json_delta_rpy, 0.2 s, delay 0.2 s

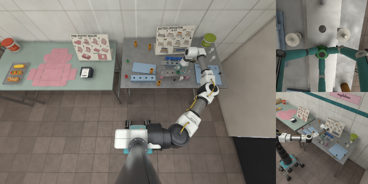R 652 -435 104, -1 1 -100, -87 49 2, 19, tips 0 -16 198, 14 9 198, -14 8 199. Base. Head 0 69. Camera 38 -11 1096, 36 1 -93, 0 -100 -1

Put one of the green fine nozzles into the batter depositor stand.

{"arm": {"grip": 0.10, "thumb": {"thumb_x": 0.0, "thumb_y": -15.0, "thumb_z": 4.6}, "index": {"index_x": 18.4, "index_y": 11.9, "index_z": 8.3}, "middle": {"middle_x": -19.9, "middle_y": 12.6, "middle_z": 8.5}}}
